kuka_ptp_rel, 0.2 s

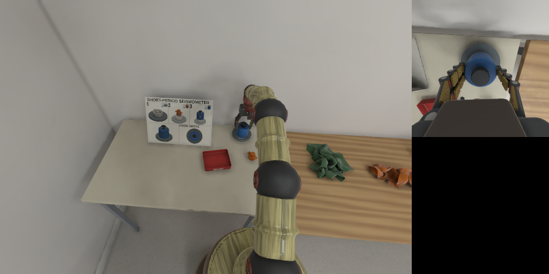R joints 21 58 13 50 0 58 -7, 778 -290 81, 1 0 -100, -25 -97 0, 78. Torso joints 305. Base. Camera 57 166 943, 62 -17 -76, -27 -96 0

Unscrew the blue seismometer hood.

PTP_REL {A1 0.06, A2 0.22, A3 -0.12, A4 -0.30, A5 0.24, A6 0.44, A7 -23.40}
GRIP(67.0)
